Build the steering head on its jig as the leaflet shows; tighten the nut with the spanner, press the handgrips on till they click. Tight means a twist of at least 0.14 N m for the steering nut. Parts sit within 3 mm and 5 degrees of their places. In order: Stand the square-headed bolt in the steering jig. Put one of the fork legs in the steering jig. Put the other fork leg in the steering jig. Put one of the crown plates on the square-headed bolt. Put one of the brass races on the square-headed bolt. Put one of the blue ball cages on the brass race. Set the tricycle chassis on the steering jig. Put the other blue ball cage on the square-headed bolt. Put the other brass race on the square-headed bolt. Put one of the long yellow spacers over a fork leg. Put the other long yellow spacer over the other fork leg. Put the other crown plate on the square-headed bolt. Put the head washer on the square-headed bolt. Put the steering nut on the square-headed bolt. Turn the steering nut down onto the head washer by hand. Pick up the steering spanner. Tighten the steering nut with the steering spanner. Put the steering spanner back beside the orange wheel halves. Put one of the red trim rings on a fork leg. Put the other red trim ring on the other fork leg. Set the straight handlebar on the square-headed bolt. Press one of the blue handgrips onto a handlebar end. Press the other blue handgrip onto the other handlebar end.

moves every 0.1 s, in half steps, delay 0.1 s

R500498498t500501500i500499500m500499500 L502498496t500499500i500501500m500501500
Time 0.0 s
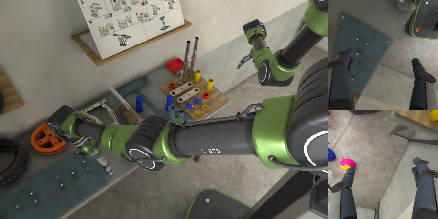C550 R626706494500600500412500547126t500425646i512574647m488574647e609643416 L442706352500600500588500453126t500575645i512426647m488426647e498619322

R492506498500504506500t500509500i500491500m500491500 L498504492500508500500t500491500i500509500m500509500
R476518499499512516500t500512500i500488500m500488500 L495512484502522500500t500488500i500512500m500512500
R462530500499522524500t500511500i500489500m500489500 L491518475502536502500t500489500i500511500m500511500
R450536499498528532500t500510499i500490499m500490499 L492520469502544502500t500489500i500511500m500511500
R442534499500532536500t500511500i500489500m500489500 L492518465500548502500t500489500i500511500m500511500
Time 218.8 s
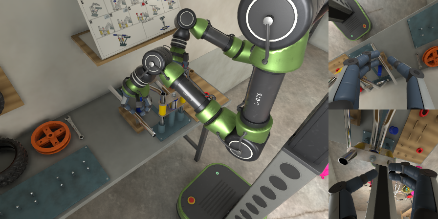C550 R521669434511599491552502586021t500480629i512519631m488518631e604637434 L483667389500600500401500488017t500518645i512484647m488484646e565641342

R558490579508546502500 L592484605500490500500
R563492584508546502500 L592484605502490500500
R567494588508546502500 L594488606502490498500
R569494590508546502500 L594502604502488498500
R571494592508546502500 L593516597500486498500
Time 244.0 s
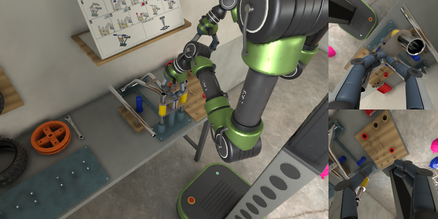C550 R550664478500600500598500520048t500467645i512532646m488532646e628642430 L516682424501600501401501511004t500514645i512498645m488487647e556641340

L498498498498450502500t500495500
Lt500499500m500502499
L500500500500506500500t500498499i500501500m500506499
L502500500500552500500t500495497i500504498m500509497
L502500502500598500500t500492496i500506497m500511496
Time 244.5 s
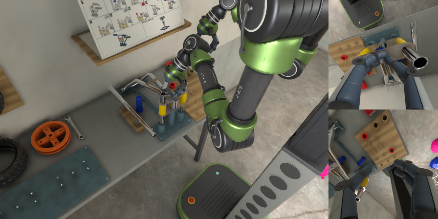C550 R550664478500600500598500520048t500467645i512532646m488532646e628642430 L516682424500600500404500472001t500511646i512499646m488487647e554642346

L502500502500628500500i500504498m500509497
L502500502502642500500t500495498i500501500m500507498
L502500500502646502500t500494497m500508497
L502498500504632502500t500496498m500505498
L502498502504588502500t500499500m500501500
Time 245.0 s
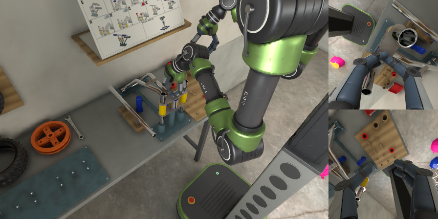C550 R550664478500600500598500520048t500467645i512532646m488532646e628642430 L516682425502600499414502552000t500511645i512502644m488489647e558641336

L502498500504530502500t500501500i500499500m500498500
L502500498502460500500t500502500i500497500m500497500
L502500496500406500500t500503500i500496500m500496500
L500500496500372500500t500504500i500491501m500495500
L500498498502358502500t500501501i500493504m500505500
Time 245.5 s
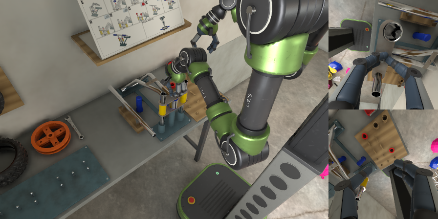C550 R550664478500600500598500520048t500467645i512532646m488532646e628642430 L516682424501600500423501564002t500513645i512502643m488486647e559640334

L500498498502354504500t500501501m500506500
L500498498500366504500i500499502
L500500498498408504500t500499500i500498501m500502499
L498500498498450502500t500495498i500499500m500504498
Lt500492497i500502499m500507497
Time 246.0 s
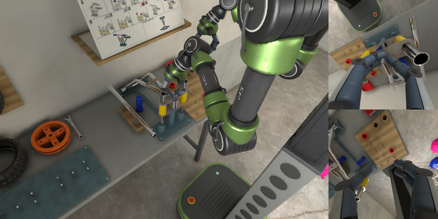C550 R551664478500600500598500520048t500467645i512532646m488532646e628642430 L516682424500600501402500479005t500515646i512498645m488487647e554642345

Lt500491496i500504498m500509496
hold
Lm500510496
L500500500500512500500
L500500500500554500500i500501500m500511496
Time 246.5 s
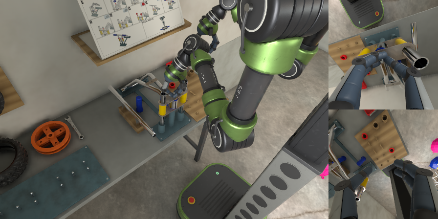C550 R551664478500600500598500520048t500467645i512532646m488532646e628642430 L516682424500600500404500471000t500510644i512500644m488487647e554642347

L502500502500598500500
L502500500500630500500
L502500502502642500500
L502500502502646500500
L502498502504632502500t500496499m500506498
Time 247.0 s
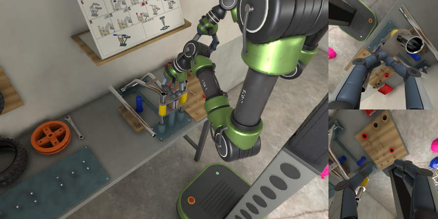C550 R550664478500600500598500520048t500467645i512532646m488532646e628642430 L516682424501600499405502533000t500511644i512501644m488488647e557641338

L502498502506590502500t500499500m500501500
L502498500506532502500t500501500i500499500m500498500
L502498498502460502500t500502500i500497500m500497500
L500500496500406500500t500503500i500496500m500496500
L500500496500372500500t500503500i500495501
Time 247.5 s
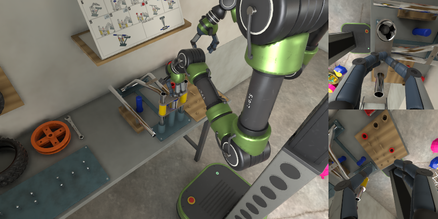C550 R550664478500600500598500520048t500467645i512532646m488532646e628642430 L516682425501600500433500574001t500512644i512501643m488487647e560640333

L500498498502358502500t500502501i500495504m500506500
L500498498500354504500t500502501m500505500
L500498500500368504500t500502501m500505500
L498498500500408504500t500499500i500498501m500502499
L498500498t500495499i500500499m500505498
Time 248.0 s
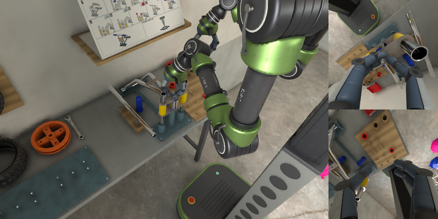C550 R550664478500600500598500520048t500467645i512532646m488532646e628642430 L516682424501600501400501492006t500516645i512498645m488488647e555642343

Lt500492497i500502499m500508497
L500500498498506500500t500492496i500503498m500509496
L500500500498552500500t500493497i500504498m500509496
L500500500500596500500t500495498i500503499m500510496
L502500500500628500500t500496499i500501500m500509497
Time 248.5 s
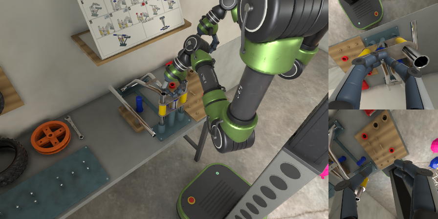C550 R551664478500600500598500520048t500467645i512532646m488532646e628642430 L516682424500600500402500479000t500511643i512500644m488488647e554642345

L502500500502642500500
L502498502502646500500t500495498i500501500
L502498502504632502500t500496499m500506498
L500498502504588502500t500499500i500499500m500501500
L500498500504530502500t500501500m500498500
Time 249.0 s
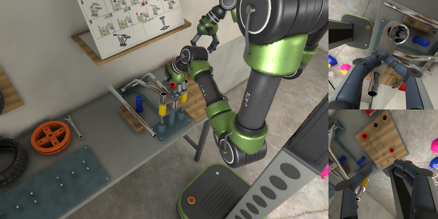C550 R550664478500600500598500520048t500467645i512532646m488532646e628642430 L516682425501600499425502567000t500512644i512501644m488489647e559640334

L500500498502460500500t500502500i500497500m500497500
L502500496500406500500t500503499i500496500m500497499
L500500498500374500500t500503500
L500498498500360502500t500499501i500496503m500505500
L500498498500354504500t500499502m500504500
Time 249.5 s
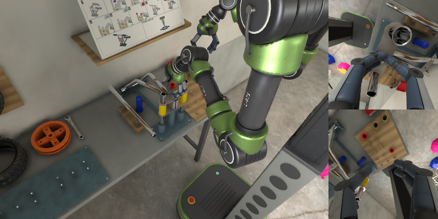C550 R550664478500600500598500520048t500467645i512532646m488532646e628642430 L516682424502600500412502548005t500515644i512499643m488486646e558641335

L500498498500366504500m500504500
L500498498500408504500t500496501m500499500
Lt500495500
L500500498498480502500t500495500
L500500498t500498498i500500501m500505498
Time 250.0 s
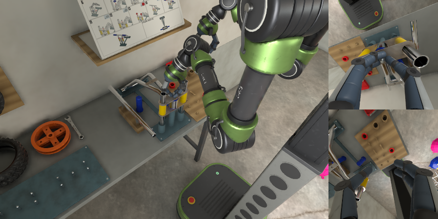C550 R550664478500600500598500520048t500467645i512532646m488532646e628642430 L516682424500600501404500473003t500512646i512498645m488486647e554642346

Lt500496497i500503499m500509497
Lt500493496i500506498m500512496
L500500500500514500500i500504498m500510497
L500500500500556500500t500496498i500501499m500508497
L500500500500598498500
